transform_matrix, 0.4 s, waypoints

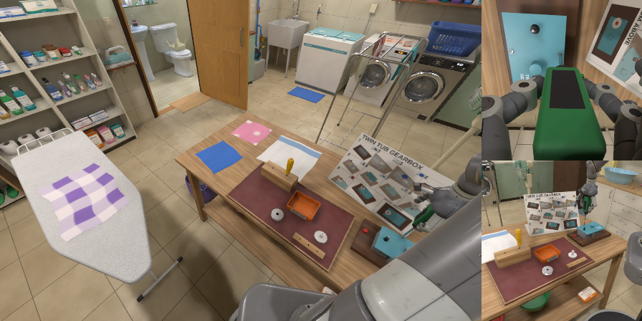R 462 -430 1015, 1 -3 -100, 85 -53 3, 35, tips 0 -29 175, 30 94 176, 0 29 177, -30 94 176. Base. Camera 19 170 1680, 69 11 -71, 16 -99 0
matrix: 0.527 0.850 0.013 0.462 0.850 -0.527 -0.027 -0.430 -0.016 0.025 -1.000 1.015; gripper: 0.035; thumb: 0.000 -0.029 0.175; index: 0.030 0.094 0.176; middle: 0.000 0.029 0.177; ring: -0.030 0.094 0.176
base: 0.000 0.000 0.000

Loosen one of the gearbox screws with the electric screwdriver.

matrix: 0.526 0.850 0.011 0.460 0.850 -0.526 -0.023 -0.431 -0.014 0.021 -1.000 1.032; gripper: 0.020; thumb: 0.000 -0.006 0.166; index: 0.030 0.095 0.176; middle: 0.000 -0.010 0.161
